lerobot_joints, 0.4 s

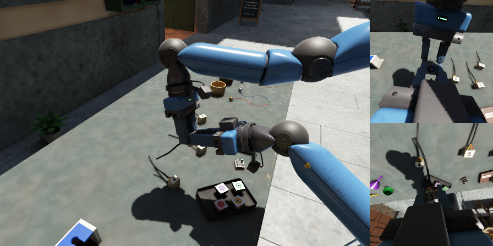R joints -11 59 36 14 -108 28, 660 -49 163, -26 19 -95, -26 -96 -12, 30. L joints -32 10 101 -25 -48 17, 627 -42 179, 90 -19 -39, -26 -96 -12, 28. Torso joints 674. Camera 508 401 550, 28 -77 -58, -94 -35 1
{"right_j1.pos": -11.0, "right_j2.pos": 59.1, "right_j3.pos": 36.0, "right_j4.pos": 14.3, "right_j5.pos": -107.6, "right_j6.pos": 28.0, "right_grip.pos": 31, "left_j1.pos": -31.9, "left_j2.pos": 9.8, "left_j3.pos": 101.3, "left_j4.pos": -24.7, "left_j5.pos": -48.2, "left_j6.pos": 17.4, "left_grip.pos": 30, "t1.pos": 674.1}

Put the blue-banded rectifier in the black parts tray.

{"right_j1.pos": -11.1, "right_j2.pos": 59.2, "right_j3.pos": 35.9, "right_j4.pos": 14.2, "right_j5.pos": -107.5, "right_j6.pos": 28.2, "right_grip.pos": 17, "left_j1.pos": -30.7, "left_j2.pos": 9.1, "left_j3.pos": 103.7, "left_j4.pos": -20.3, "left_j5.pos": -49.5, "left_j6.pos": 14.1, "left_grip.pos": 17, "t1.pos": 674.1}
